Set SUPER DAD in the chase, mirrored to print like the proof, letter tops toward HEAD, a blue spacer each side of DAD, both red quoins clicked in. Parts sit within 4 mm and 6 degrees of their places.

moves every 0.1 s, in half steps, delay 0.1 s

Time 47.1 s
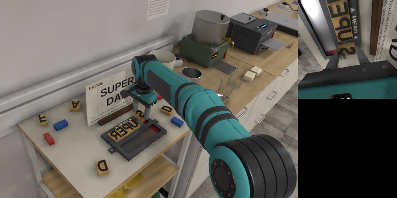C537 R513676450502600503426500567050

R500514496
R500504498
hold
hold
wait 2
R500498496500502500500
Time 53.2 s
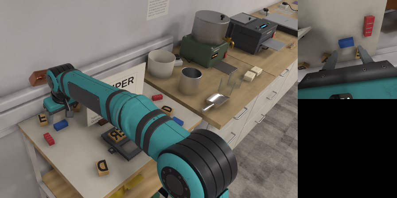C537 R433676438480596520430500429063

R502518500
R502532500
R502538500
R502534498
R500522498500500500460
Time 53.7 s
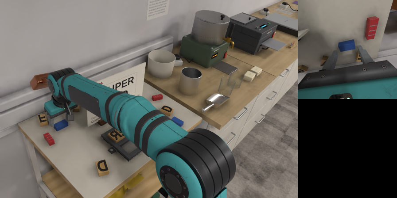C537 R433681438480596520430500429063

R500510498500500500460
R500502498500500500460
R502500500500500500490
R502498500500500500490
R502490500500500500490
R502478498
R503454492
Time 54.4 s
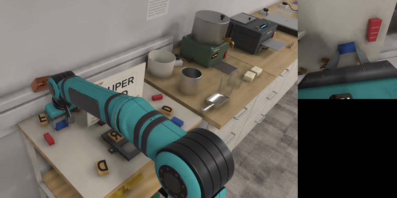C537 R433683438480596520430500429050

R509436481
R523428456
R541434427
R563444397500496500500
R582458382500488500500
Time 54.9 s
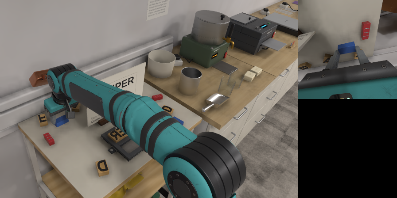C537 R436673433480596520430500429050

R598470383500466500500
R609478392498442500500
R614486414498418500500
R618492436498404500500
R619500458498396500500
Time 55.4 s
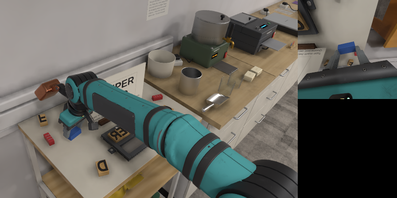C537 R455667411475596515451501413050

R625504477498392500500
R630510495498390500500
R637514512500388500500
R640522526500390498500
R637530537498398498500
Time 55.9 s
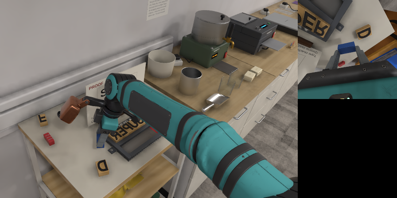C537 R480668406472596494523501403050

R617538540498414498500
R584544532498440498500
R552544520500464498500
R525534510500482498500
R510520503
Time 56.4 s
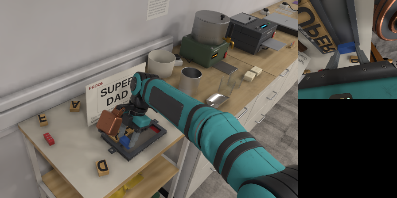C537 R501676412479596480570500429050

hold
hold
hold
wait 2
R500498496
R496500494
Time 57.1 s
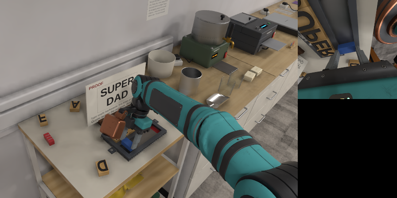C537 R502678413480596479573500432050

R493502490
R493506492
R498508494
R498512494
R498512494
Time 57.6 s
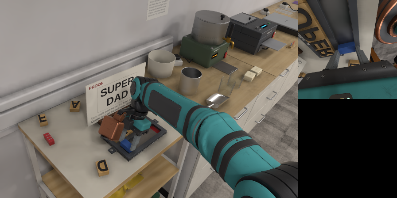C537 R501680412480596479573500432050

R498512494
R498508496
hold
R500500498
hold
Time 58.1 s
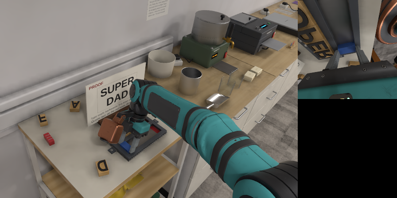C537 R501682412480596479573500432050

hold
R500498498500500500510
R500498498500500500508
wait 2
R500494498
R500484498
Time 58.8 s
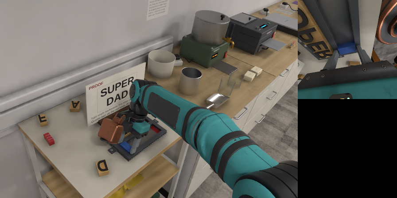C537 R501682412480596479573500432058

R500470494502500498500
R493452486504506496500
R478440469508514493500
R454444439515532485500
R432458411520546477505
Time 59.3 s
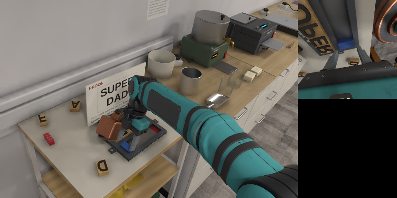C537 R500676410482596481571500430058

R416484392522556470500
R418506393520556471500
R436524418514544477500
R458530445509530485500
R478524471
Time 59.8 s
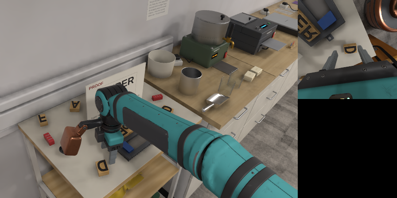C537 R485673392497600498543499410063

R491514487502506498500
hold
R500502498
hold
hold
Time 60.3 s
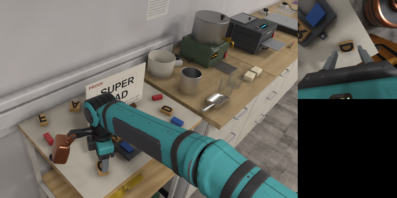C537 R482677389500600500537500407063

hold
R502508500
R502518500
R502532500
R502540500
R502534500
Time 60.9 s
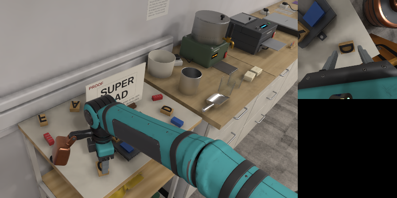C537 R482680389500600500537500407063

R502522500500500500460
R502510498500500500460
R502502498500500500460
R500500498500500500490
R500498498500500500490
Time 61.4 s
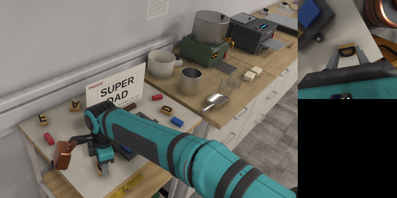C537 R482684389500600500537500407050

R500488498500500500490
R502476500
R506450504500498500500
R513430513500494500500
R535426538500484500500
R559432566500472500500
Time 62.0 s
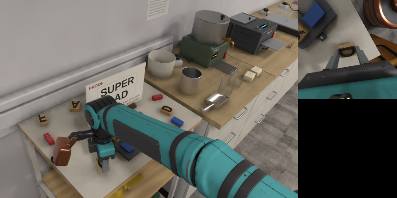C537 R483678390500600500538500408050

R583454596500460500500
R598476615502452500500
R603502619502452498500
R596522610502454498500
R574538583502466498500
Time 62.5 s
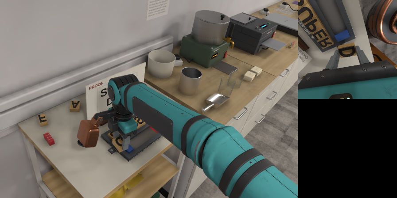C537 R498670408499600500561500421050

R548548553502478498500
R526542526
R511530509
R504516502500498500500
hold
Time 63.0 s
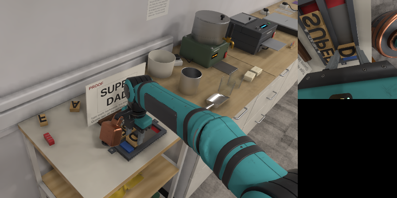C537 R508678419500600500573500431050

hold
hold
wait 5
R498498496
R496500494
R494504494
